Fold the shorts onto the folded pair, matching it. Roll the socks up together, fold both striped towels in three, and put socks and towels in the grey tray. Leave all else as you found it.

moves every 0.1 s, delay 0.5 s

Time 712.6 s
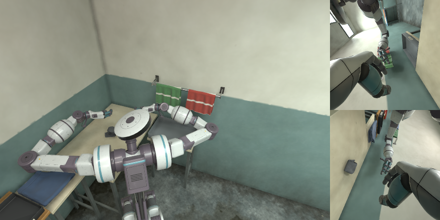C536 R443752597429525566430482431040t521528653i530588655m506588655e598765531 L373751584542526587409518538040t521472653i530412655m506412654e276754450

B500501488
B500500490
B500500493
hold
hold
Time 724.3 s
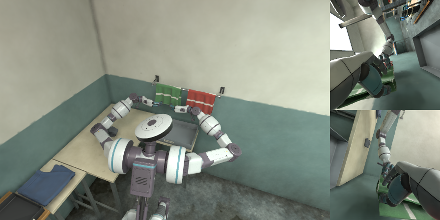C536 R524757614462523590408479466028t522533653i530581655m506581655e630778488 L487755626586523546450520584040t521472653i530412655m506412654e354782551

R502500499t499504500i500493499m500494499
R502501499t499504500i500494500m500495500
R501501499t500505500m500495500
R501501498t500505500i500495500m500495500
Rt500505500i500495499m500495500
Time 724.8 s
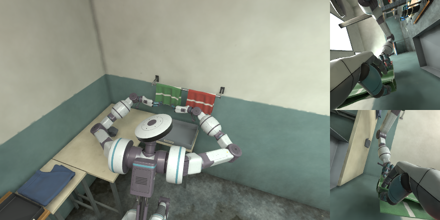C536 R526757614462523590408479466013t522539653i530571655m506572655e631778486 L487755626586523546450520584040t521472653i530412655m506412654e354782551

R500500498t500507500m500495500
R499500498t500504499m500499500
R499500498t502518494i499487495m501494497
Rt504532488i498479491m501489494
Rt505541482i498473487m501486492
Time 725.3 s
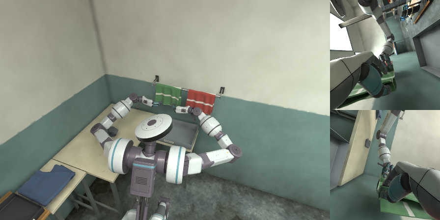C536 R526757613462523590408479466002t521543654i530565656m506564655e631779485 L487755626586523546450520584040t521472653i530412655m506412654e354782551

hold
hold
hold
Rm504488494
hold
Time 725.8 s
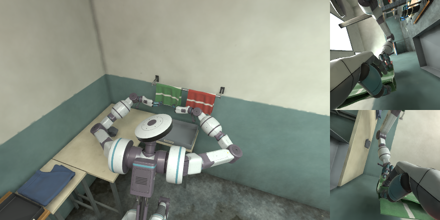C536 R526757612462523590408479466000t520545654i533561654m505562655e631778485 L487755626586523546450520584040t521472653i530412655m506412654e354782551

hold
Rm501487493
R501500499 L498500500
R502499496 L495500500
R501499493 L493500500
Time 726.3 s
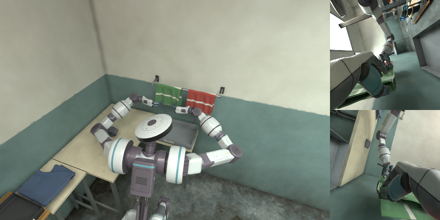C536 R526757612462523590408479466000t520546654i530561654m506562655e631779485 L487755626586523546450520584040t521472653i530412655m506412654e354782551

R500499493 L493500499
R501500494 L493500499
R501500494e504496494 L493500499
R500500494 L494500499
R500500494 L495500499
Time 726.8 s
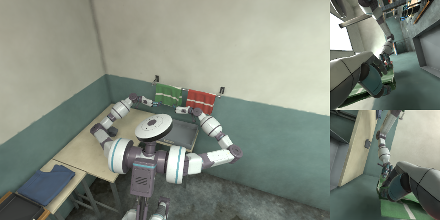C536 R527757611462523590408479466000t519546654i530561654m503562654e632778484 L486755626586523546450520584040t521472653i530412655m506412654e354782551

R500500495 L496500500
hold
hold
hold
hold
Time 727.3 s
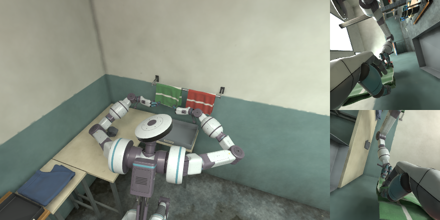C536 R527757607462523590408479466000t519546654i530561654m503562654e633777481 L482755625586523546450520584040t521472653i530412655m506412654e351783549

hold
hold
hold
hold
hold
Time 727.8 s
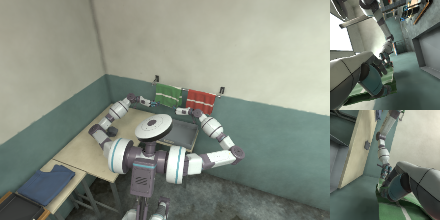C536 R527757606462523590408479466000t519546654i530561654m503562654e634777480 L482755625586523546450520584040t521472653i530412655m506412654e351783549

hold
hold
hold
hold
hold
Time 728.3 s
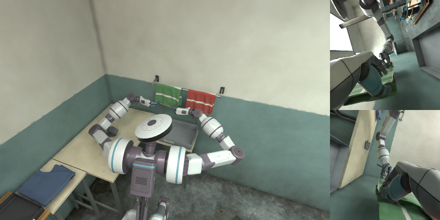C536 R527757606462523590408479466000t519546654i530561654m503562654e634777480 L482755625586523546450520584040t521472653i530412655m506412654e351783549

hold
hold
hold
hold
hold
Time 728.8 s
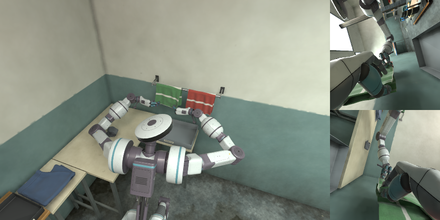C536 R527757606462523590408479466000t519546654i530561654m503562654e634777480 L482755625586523546450520584040t521472653i530412655m506412654e351783549

hold
hold
hold
hold
hold
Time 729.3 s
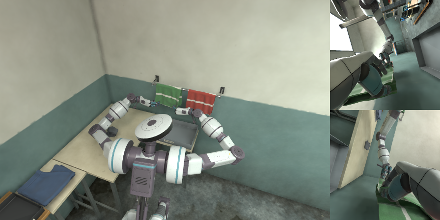C536 R527757606462523590408479466000t519546654i530561654m503562654e634777480 L482755625586523546450520584040t521472653i530412655m506412654e351783549

hold
hold
hold
hold
L504500499
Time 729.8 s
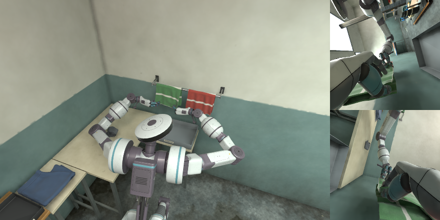C536 R527757606462523590408479466000t519546654i530561654m503562654e634777480 L482755625586523546450520584040t521472653i530412655m506412654e351783549

L507500499
L509500499
L508500498500501500500e504498504
L507500497500502500500e503498503
L505500497
L504500497500501499500
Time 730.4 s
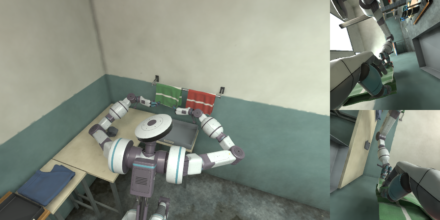C536 R527757606462523590408479466000t519546654i530561654m503562654e634777480 L483755625586523546450520584040t521472653i530412655m506412654e351783549

L503500497500502499500
hold
hold
hold
hold
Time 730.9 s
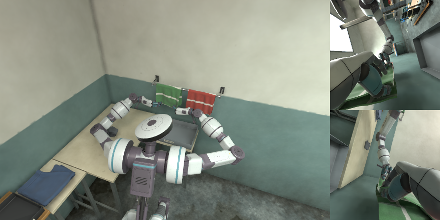C536 R527757606462523590408479466000t519546654i530561654m503562654e634777480 L487755624587523544452520585040t521472653i530412655m506412654e353783551

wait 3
L499500501t500496500i500503500m500503500
L499500502t500494500i500505500m500504500
L498501502
L498501501t500495500i500505500m500504500
L498501501t500496500i500505500m500504500
L498500501t500496500i500505500m500504500
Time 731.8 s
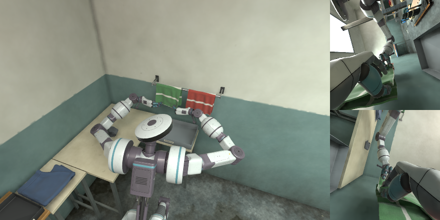C536 R527757606462523590408479466000t519546654i530561654m503562654e634777480 L487755623588522543453521586040t521472653i530412655m506412654e354783551

L497501501t500496500i500505500m500504500
L497501500t500496500i500505500m500504500
L498501500t500496500i500505500m500504500
L498500500t500496500i500505500m500504500
L498500501t500496500i500505500m500504500
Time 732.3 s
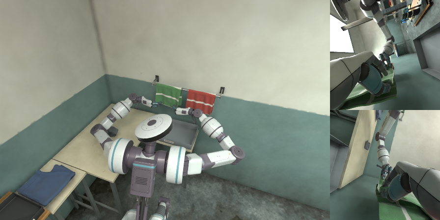C536 R527757606462523590408479466000t519546654i530561654m503562654e634777480 L486756624588522542453521586025t522464653i530420655m506418654e354784551

L498501501t500496500i500505500m500504500
L498501500t499495500i500505500m500504500
L498500499t499495500i500506500m500504500
L498500499t500495500i500506500m500504500
L499500499t500495500i500506500m500504501
